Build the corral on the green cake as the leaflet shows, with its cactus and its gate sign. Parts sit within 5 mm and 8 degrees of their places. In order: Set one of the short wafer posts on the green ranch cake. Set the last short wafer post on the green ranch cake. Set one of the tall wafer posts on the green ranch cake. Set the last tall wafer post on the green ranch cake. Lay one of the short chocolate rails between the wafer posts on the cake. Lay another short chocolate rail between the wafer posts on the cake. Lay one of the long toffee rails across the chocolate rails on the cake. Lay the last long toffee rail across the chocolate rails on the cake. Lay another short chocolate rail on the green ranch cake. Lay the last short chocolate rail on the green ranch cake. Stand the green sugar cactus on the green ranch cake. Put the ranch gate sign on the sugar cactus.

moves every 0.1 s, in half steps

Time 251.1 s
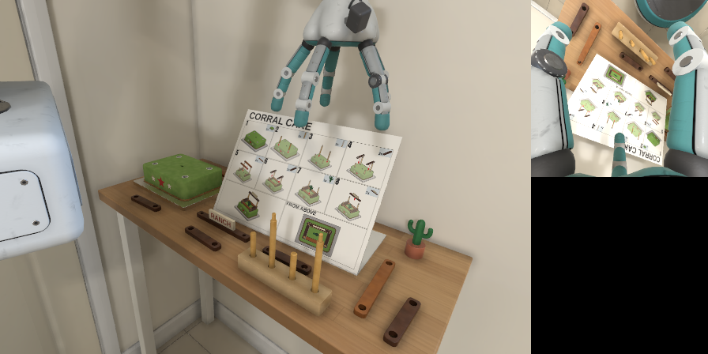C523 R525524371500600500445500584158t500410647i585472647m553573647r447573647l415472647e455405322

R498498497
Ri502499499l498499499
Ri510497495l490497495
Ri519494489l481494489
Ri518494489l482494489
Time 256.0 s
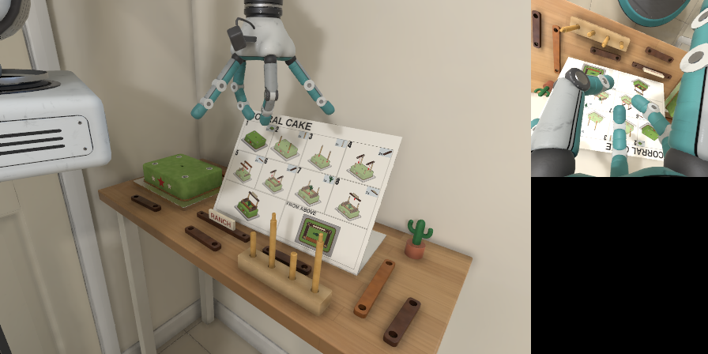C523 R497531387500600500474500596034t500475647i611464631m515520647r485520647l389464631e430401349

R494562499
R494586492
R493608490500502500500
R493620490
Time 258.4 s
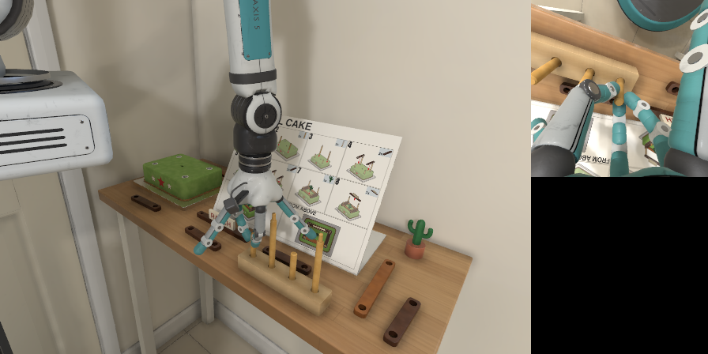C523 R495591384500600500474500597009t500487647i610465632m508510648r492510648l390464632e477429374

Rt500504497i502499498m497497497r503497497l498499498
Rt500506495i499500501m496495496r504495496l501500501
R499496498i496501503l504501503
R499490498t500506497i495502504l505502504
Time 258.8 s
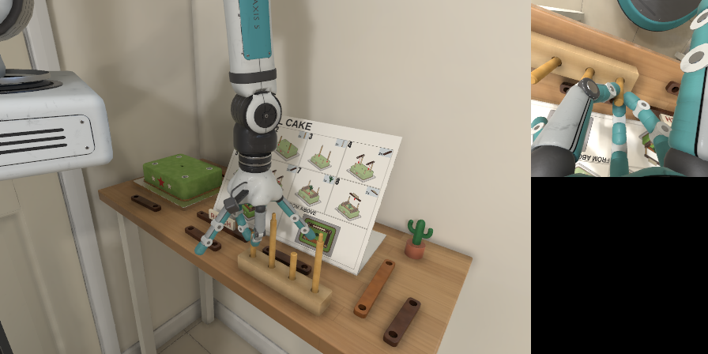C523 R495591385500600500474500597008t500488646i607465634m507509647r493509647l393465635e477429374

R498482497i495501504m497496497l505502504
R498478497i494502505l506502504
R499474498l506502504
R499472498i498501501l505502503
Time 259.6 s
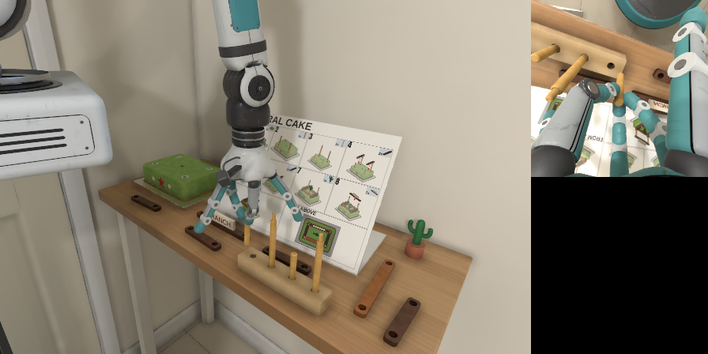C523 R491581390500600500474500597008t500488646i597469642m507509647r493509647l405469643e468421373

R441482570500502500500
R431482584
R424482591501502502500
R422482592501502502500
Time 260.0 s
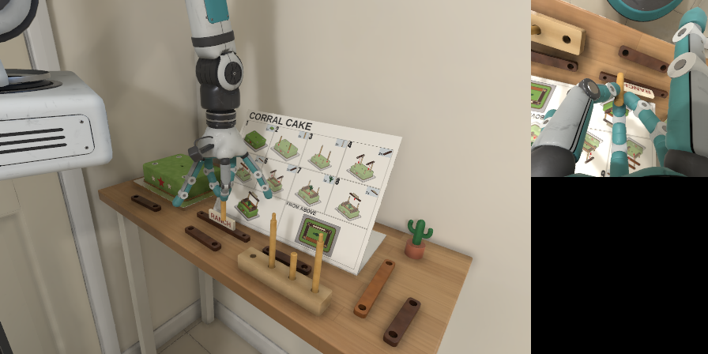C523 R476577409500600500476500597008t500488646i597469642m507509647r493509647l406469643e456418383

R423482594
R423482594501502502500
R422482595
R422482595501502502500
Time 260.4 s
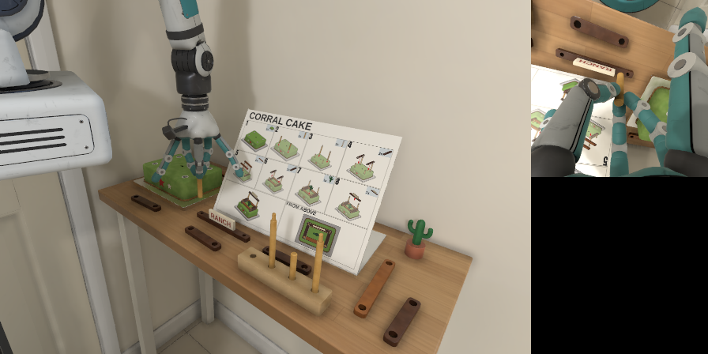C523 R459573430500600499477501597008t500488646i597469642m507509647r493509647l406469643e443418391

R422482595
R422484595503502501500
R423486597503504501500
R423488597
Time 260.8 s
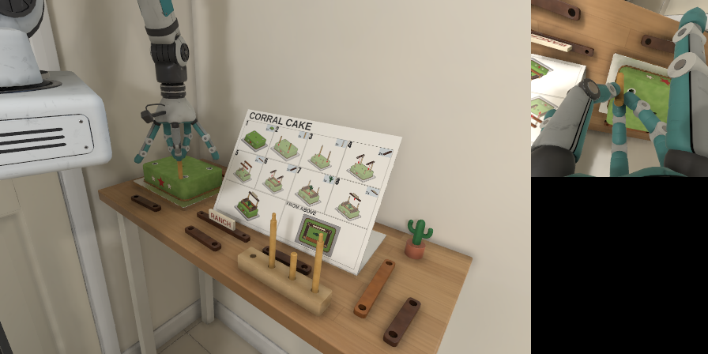C523 R442570451501600500479500598008t500488646i597469642m507509647r493509647l406469643e432420398

R423490597501502502500
R424492596
R424494596501502502500
R425496593
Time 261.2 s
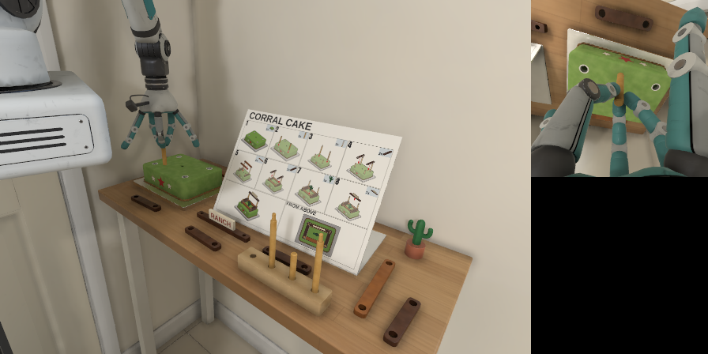C523 R425569473500600500481500598008t500488646i597469642m507509647r493509647l406469643e423427407

R434500582
R445502570501502502500
R462506547
R477510527
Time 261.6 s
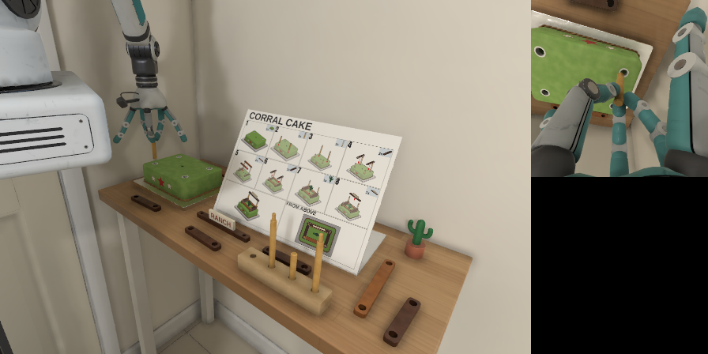C523 R415571486500600499481501598008t500488646i597469642m507509647r493509647l406469643e418435414

R491506508
R497500499m496497498
R501498497
hold
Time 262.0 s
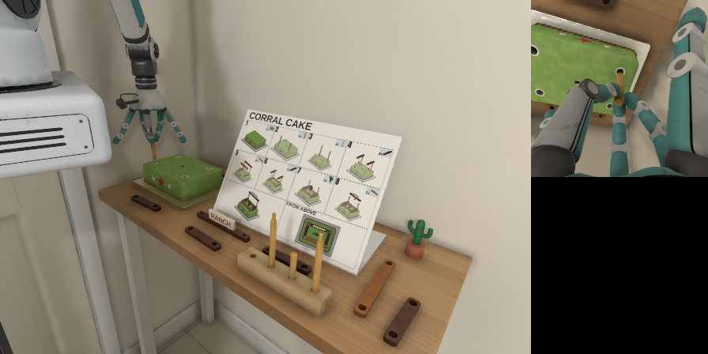C523 R414571487500600500481500598008t500488646i597469642m507510647r493509647l406469643e417436415

R501500497502500499500
R498506497501500494500
R496512498500500493500
R496514498
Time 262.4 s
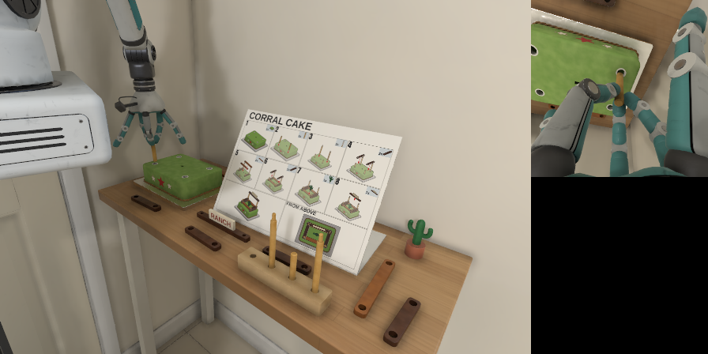C523 R414574487503600500481501598008t500488646i597469642m507510647r493509647l406469643e416437416

R499514496
R501514497
R501514497
hold
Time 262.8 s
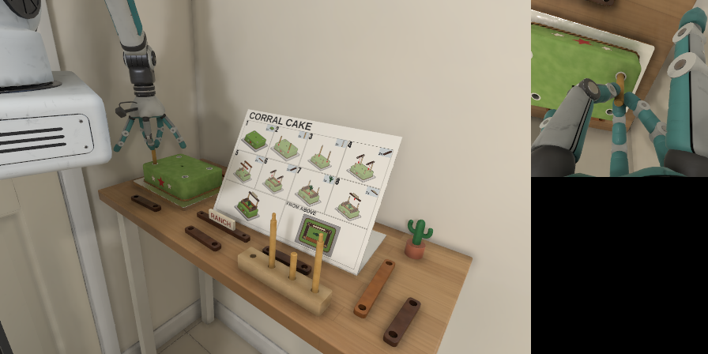C523 R414577487503600500482501598008t500488646i597469642m507510647r493509647l406469643e416439417

hold
hold
R501498497
R501500497t500504498i504499497m498497498r503497498
R501512497t500501499i501500499m499499499r501499499
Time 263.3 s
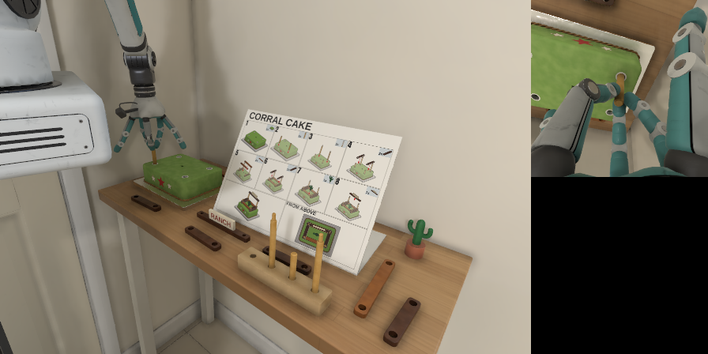C523 R414577487503600500482500598008t500488646i597469642m507510647r493509647l406469643e416440417

R501522497t500499500i501500500m500501500r500501500
R499522498m500501500
R499516498t500499500m501501500r499501500
Rm501501500
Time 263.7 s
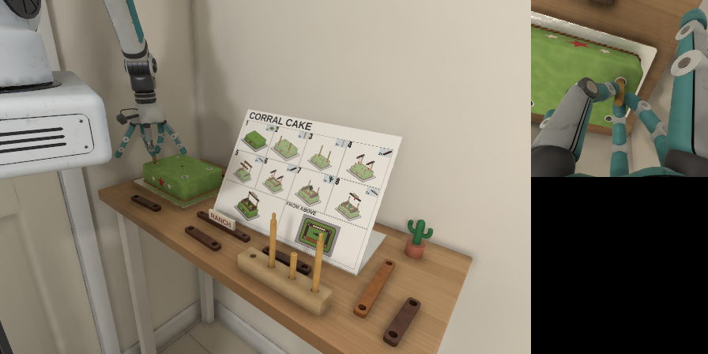C523 R414582487503600500482501598011t500486647i597469642m508511647r492511647l406469643e416443419

R501498497t500497500i502499499m502503500r498503500l498499499
R499488496t500494500i506498496m504505500r496505500l492497495
R499480496t500491500i508497494m505507500r495507500l488496492
R501470494t500492500i509497493m505507500r495507500l488496491
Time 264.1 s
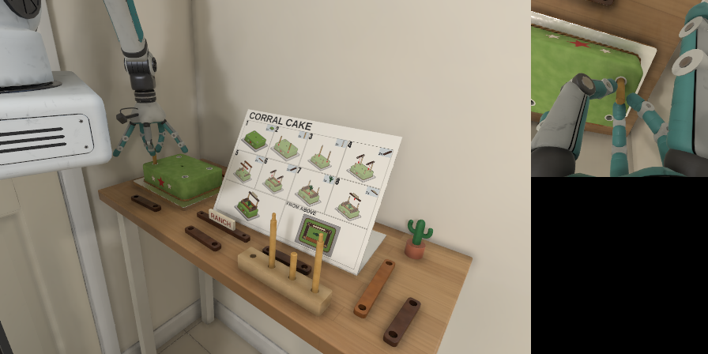C523 R414580487503600500482500598022t500480647i602467638m511515647r489515647l400467639e416441418

R507466488500502500500i505498496l489497491
R520468472500506500500i504498496l492498494
R537478451500512500500t500499500i504498496l495499496
R556484429500516500500
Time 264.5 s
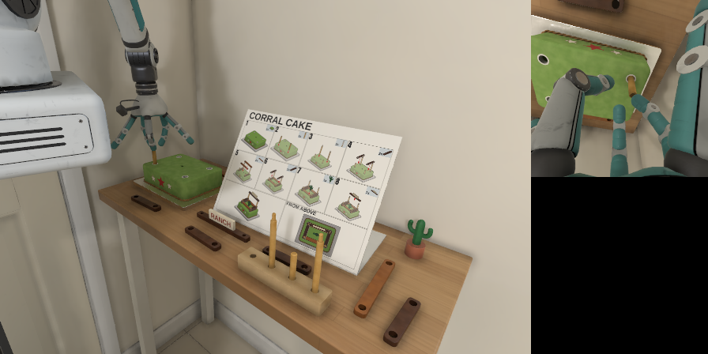C523 R418574482503600500486500599033t500475647i607465634m515520647r485520647l388464630e418435414

R571488412500520500500l499500499
R577490403500524500500
R580492399500524500500i504499496
R578494398500524500500
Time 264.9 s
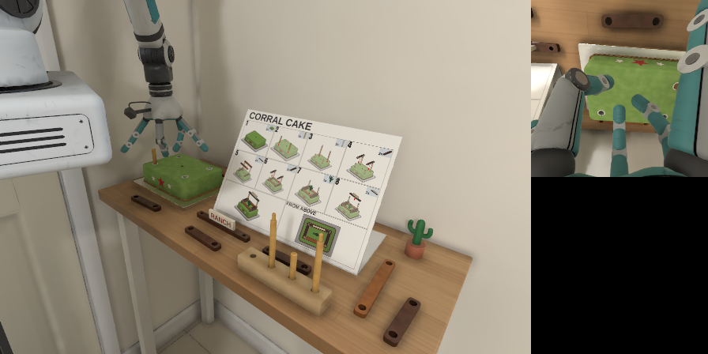C523 R435572462502600500503500600034t500475647i608465633m515520647r485520647l388464629e427425405

R578496398500524500500i503499498
R578496400500524500500i505499496
R579494402500524500500i504499496
R580494399500524500500i503499497
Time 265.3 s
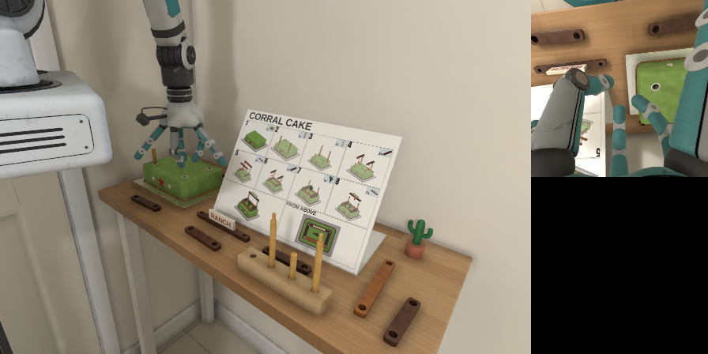C523 R452572440502600501521499598034t500475647i611464631m515520647r485520647l387464629e436419395

R580496399500524500500
R580496399500522500500
R580498399499522498500
R580500399497524499500
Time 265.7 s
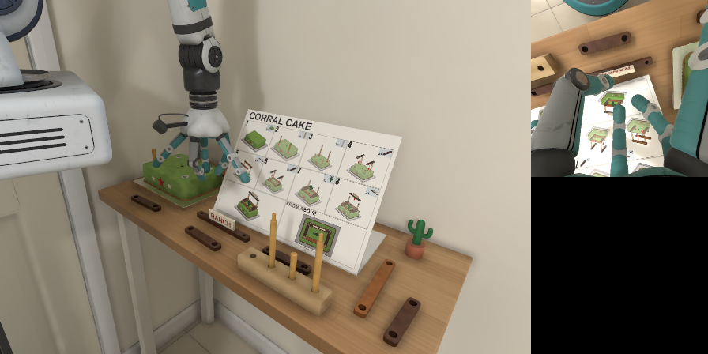C523 R469571418501600501538499593034t500475647i613463629m515520647r485520647l387464629e447415384

R579502402498524501500
R578504405500524500500
R578508408499522498500
R578514408499520498500
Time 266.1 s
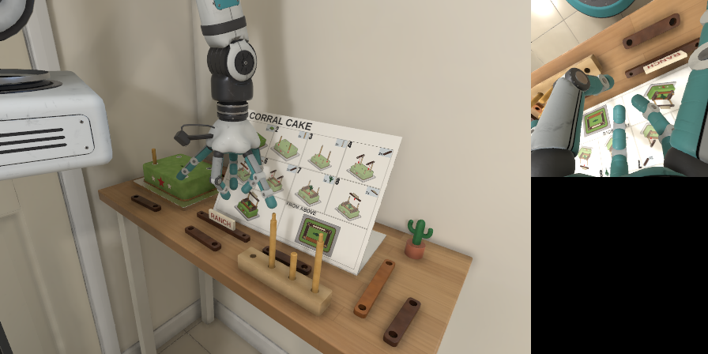C523 R486573398500600500554499584034t500475647i613463629m515520647r485520647l387464629e458415374

R582518407500518500500
R582524407500514500500
R581528413499508498500
R576532423497504499500
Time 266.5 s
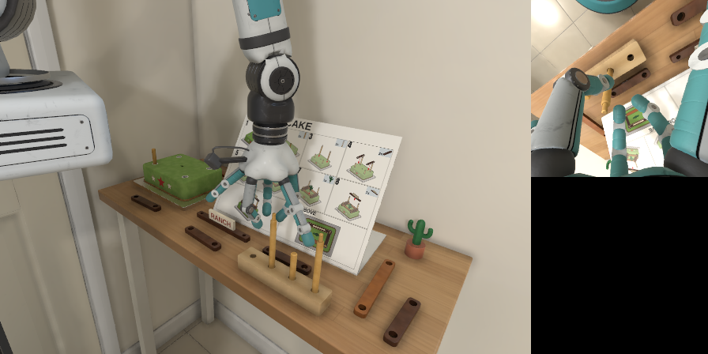C523 R504578379500600501562499578034t500475647i613463629m515520647r485520647l387464629e471420364

R565534435
R545532456
R527524475
R509514489
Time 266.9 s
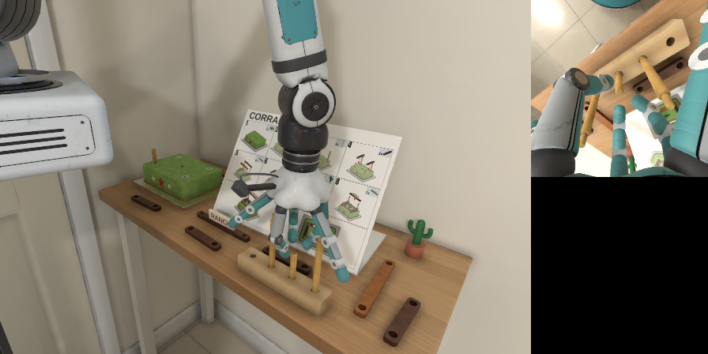C523 R514585368499600500563500578034t500475647i613463629m515520647r485520647l387464629e480426359

R502504496
hold
hold
hold
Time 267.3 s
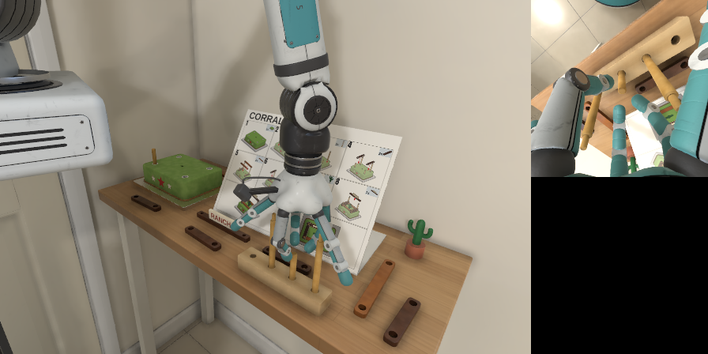C523 R515585368500600500563500578034t500475647i613463629m515520647r485520647l387464629e481427359

hold
R497508499t500504500m497497500r503496500
R496518498t500505500m496495500r504495500
R496522498t500505500
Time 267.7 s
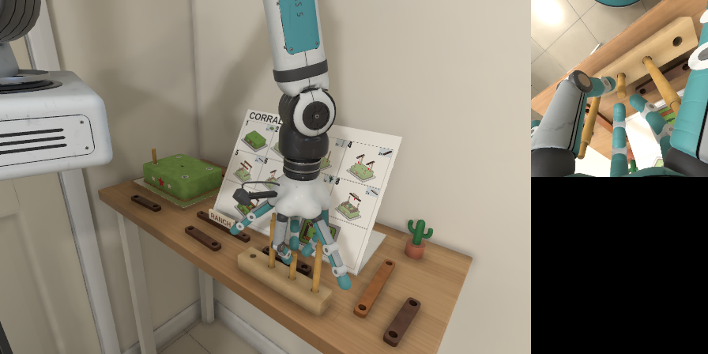C523 R514588368500600500563500578026t500479647i613463629m512517647r488516647l387464629e482428360

R499520498t500505500m496495499r504495499
R500514500t500505500m496495499r504495499
R499508498t500505500m497495500r504495500
Rt500505500m497496500r503496500
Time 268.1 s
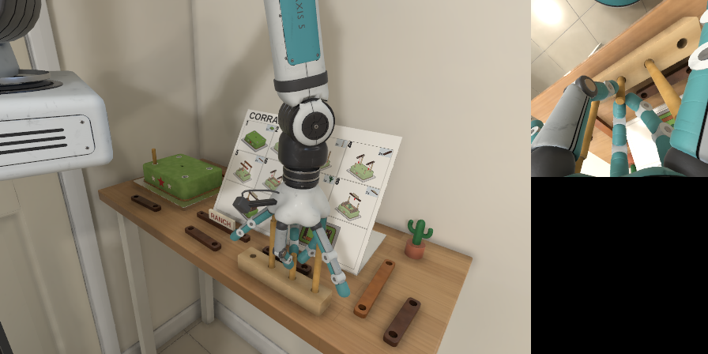C523 R514591368500600500563500578013t500485647i613463629m508512647r492511647l387464629e484431360

Rt500505500m497496500r503496500
Rt500505500m497495500r504495500
Rt500502499m499498499r501498499
Rt500505497i498501502m497496497r503496497l502500502
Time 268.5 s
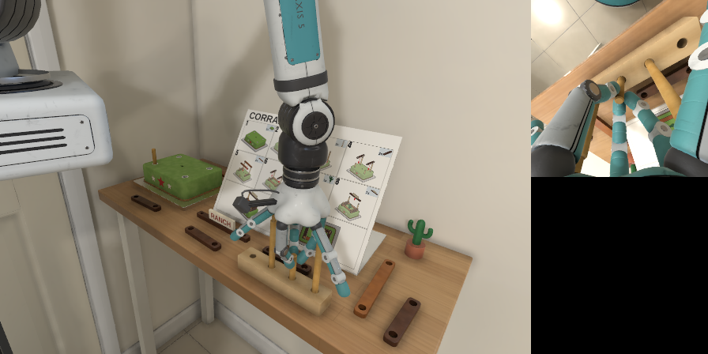C523 R514591368500600500563500578009t500487648i613463629m508510648r493509648l387464629e484431360

Rt500507495i494502505m496495495r504495495l506502505
R499494498m496496496r504496496
R499484498i494502505l506502505
R499472498t500505497i494502505l506502505
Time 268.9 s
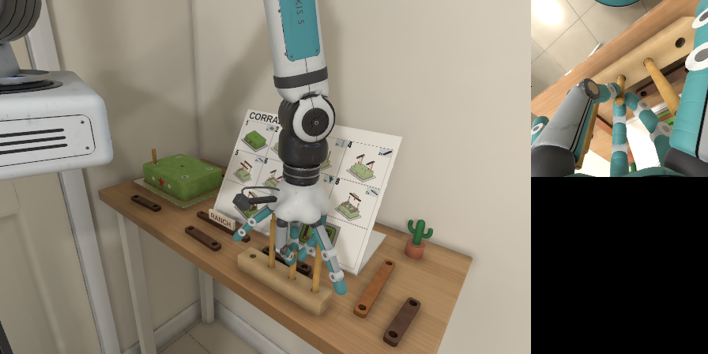C523 R514589368500600500563500578008t500488646i606465635m508510647r493509647l394466635e484430360

R500462500i494502505l506502505
R501454509500498500500i494502504l506502504
R500452522500494500500i494502504l505501503
R500450548500488500500
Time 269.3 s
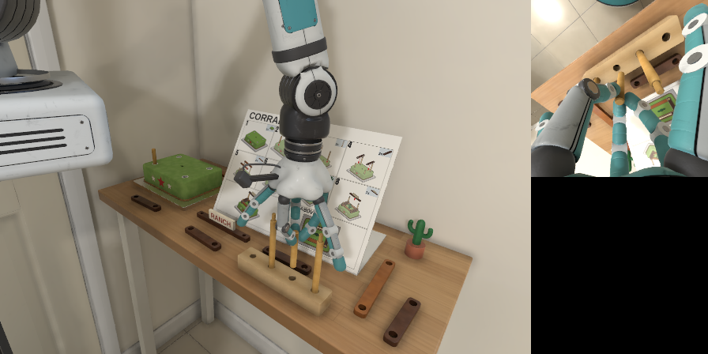C523 R515579372500600500560500580008t500488646i599468640m507510646r493509646l401468640e477424360

R496452574500482500500i495502503l504501502
R477460592500484500500
R455470599501490502500l504502502
R433480597503498501500
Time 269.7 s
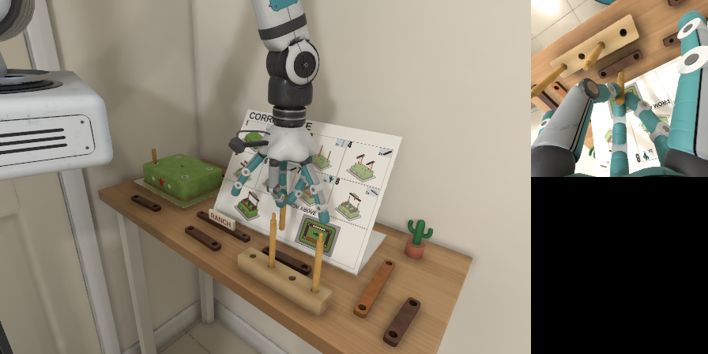C523 R508571392500600500552500585008t500488646i595469642m507510646r493509646l405469642e468419368

R420488594502504499500
R414494591500508500500
R411496590501508502500i498500501l501500501
R412496592503508501500
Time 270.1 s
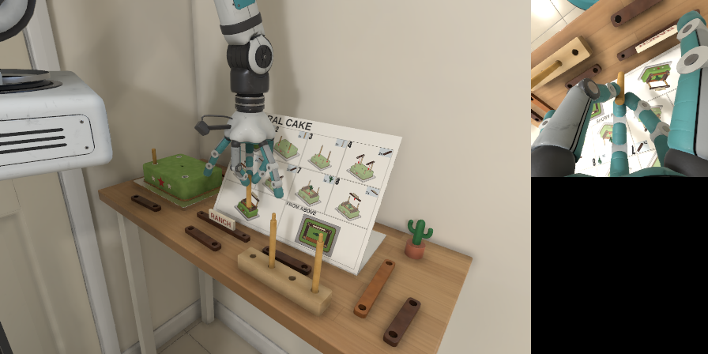C523 R490570412500600499557500582008t500488646i594469643m507510646r493509646l406470643e458417379

R414496591503508501500
R414496591501508502500
R414496591501506502500
R414496591501506502500
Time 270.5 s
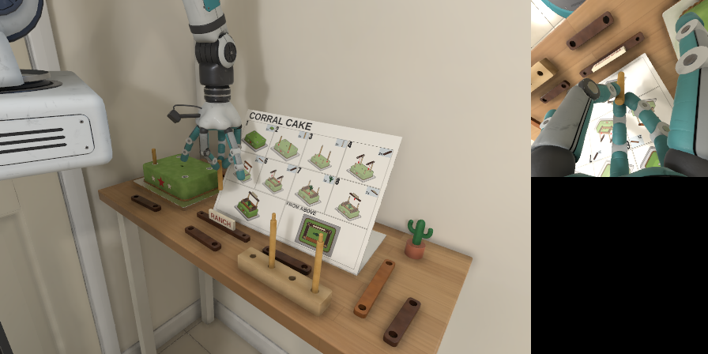C523 R471569433501600499561500580008t500488646i593469643m507510646r493509646l407470643e447418388

R414498591503508501500
R414498591503508501500
R414498588501508502500
R423498580501508502500
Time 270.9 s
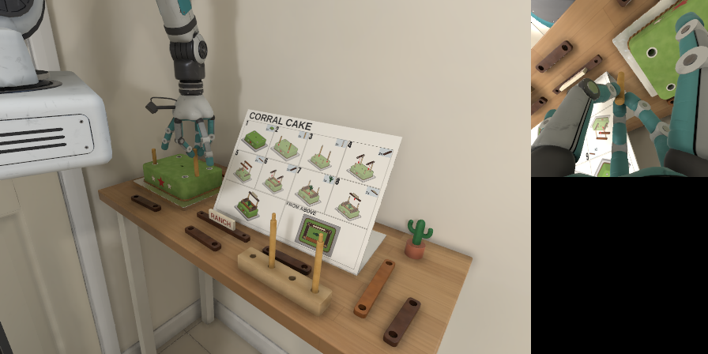C523 R452569453501600499565500576008t500488646i593469643m507510646r493509646l407470643e437421398

R436502566501506502500
R455506544
R473510525503502501500
R489506509
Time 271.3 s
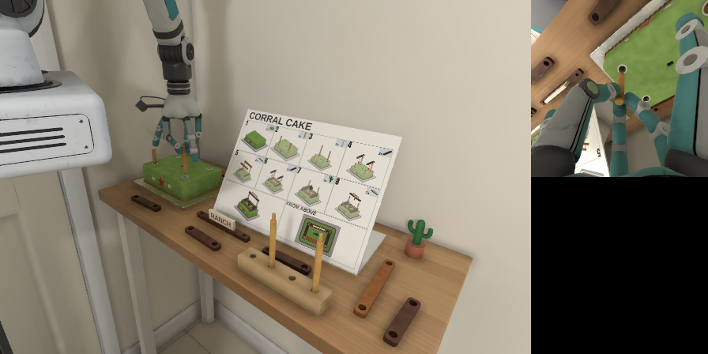C523 R444571462501600500567500574008t500488646i593469643m507510646r493509646l407470643e432425403

hold
R499498498501500502500m495496498
hold
hold
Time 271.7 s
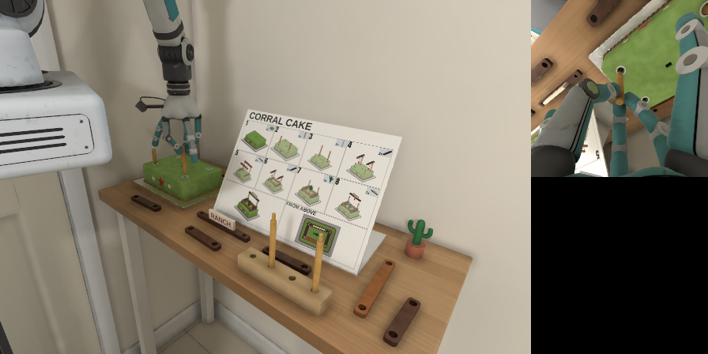C523 R444571462500600500567500574008t500488646i593469643m507510647r493509647l407470643e432425404

R499502498496500501500
R498506497493500500500
R498508497
R499508498498500501500
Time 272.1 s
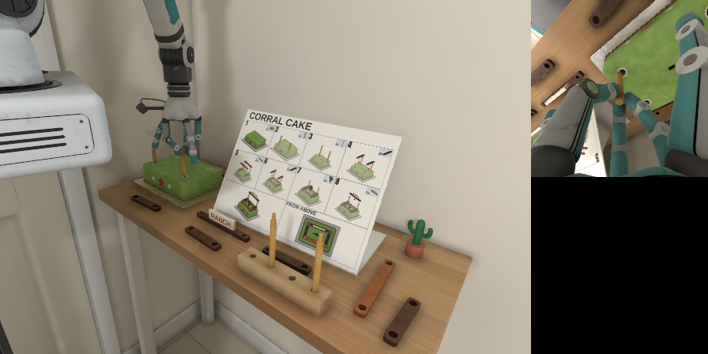C523 R443572462500600497567503574008t500488646i593469643m507510647r493509647l407470643e432427406

R501510497
R501514497
R499514496
R498512497
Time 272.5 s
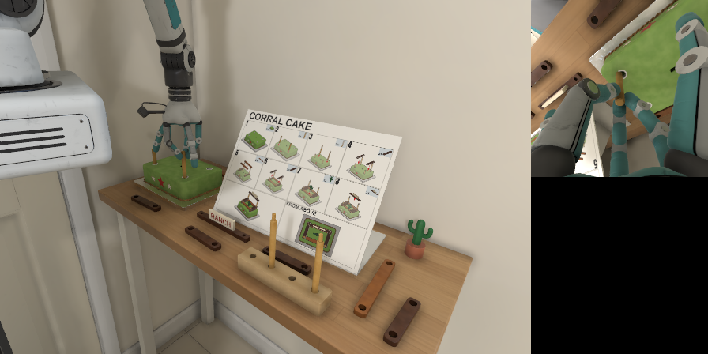C523 R444575462499600496567503574008t500488646i593469643m507510647r493509646l407470643e433428407

R499510496m495496496
hold
hold
Rt500504498m497494496r503497498
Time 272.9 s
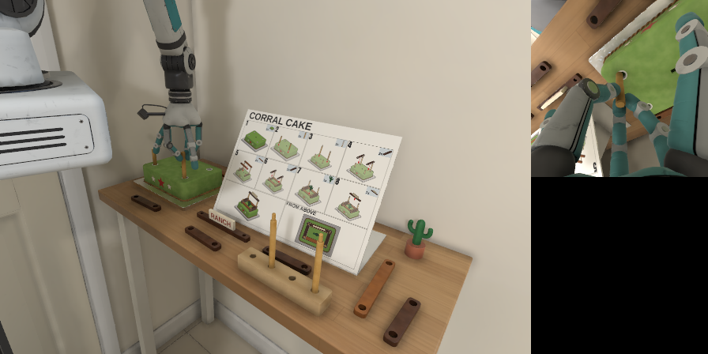C523 R444576462499600496567503574007t500488646i593469643m506511647r494509646l407470643e433429408

hold
R499490496
R501482494
R501476494
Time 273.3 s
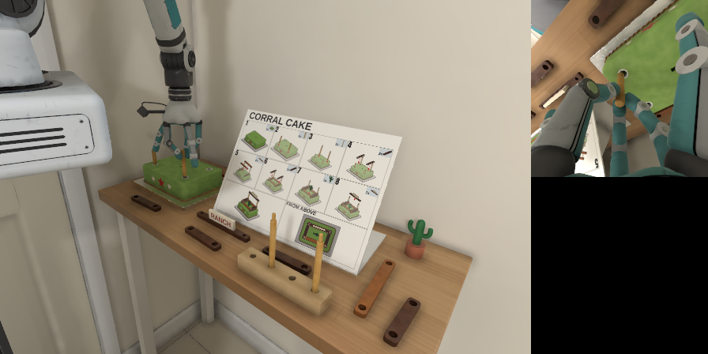C523 R444574461499600496567503574007t500488646i593469643m506510646r494509646l407470643e433428407

R499478496
R499486498
R499494498
hold
hold
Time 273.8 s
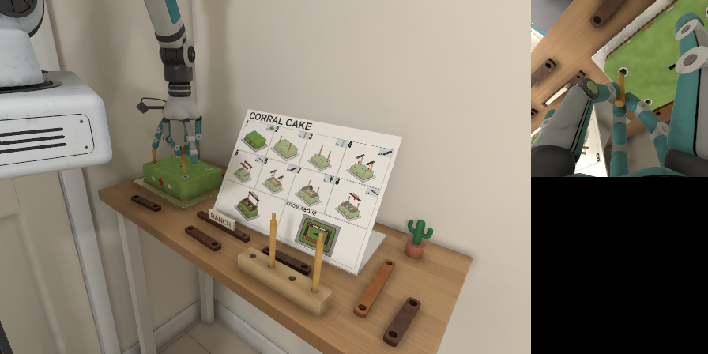C523 R444572461499600496567503574007t500488646i593469643m506510646r494509646l407470643e432427405

R500502500503500501500
R499506503t500505498m497494497r502498499
R498508501501500502500
R498508501
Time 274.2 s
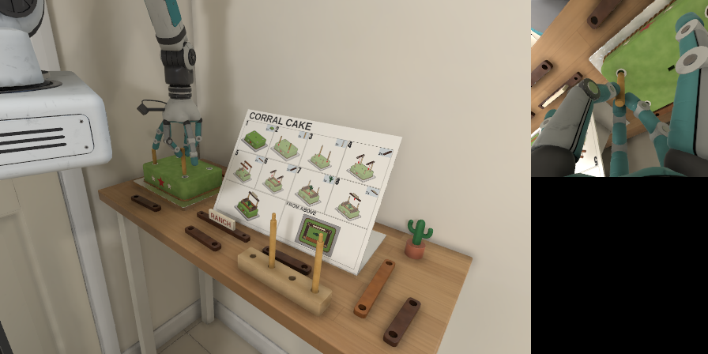C523 R444574462498600497567503574008t500488647i593469643m507510647r494509646l407470643e433427406

R501510497
R499512496
R499514496
R499512498
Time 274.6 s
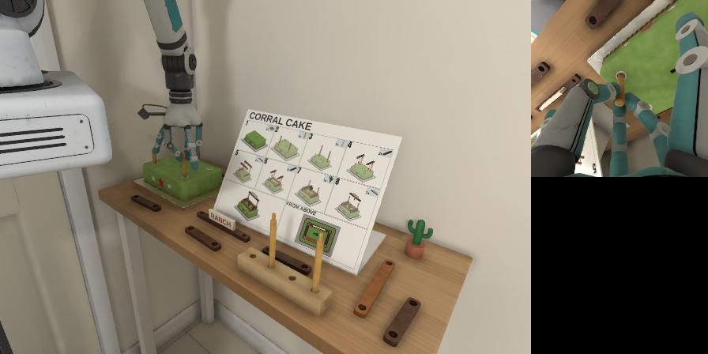C523 R444577462498600497567503574008t500488647i593469643m507510647r494509646l407470643e433429408

R499506498
Rt500506497m498493497
hold
hold
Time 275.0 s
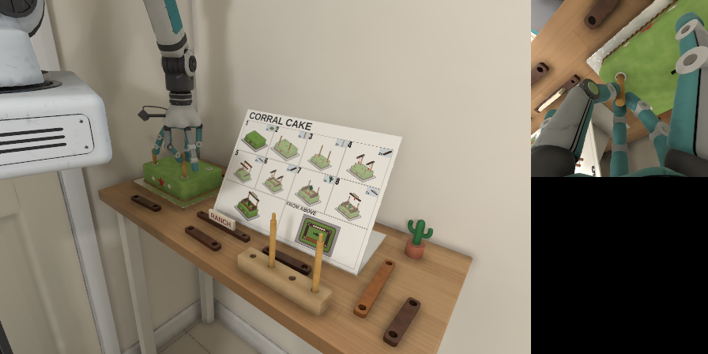C523 R444578462498600497567503574008t500488647i593469643m508510647r494509646l407470643e433430408

R501512497t500504498m498495497r501498499
R501524497t500501499m499498499r500499500
R501524497t500499500m500501500r499500500
R499516498r500501500
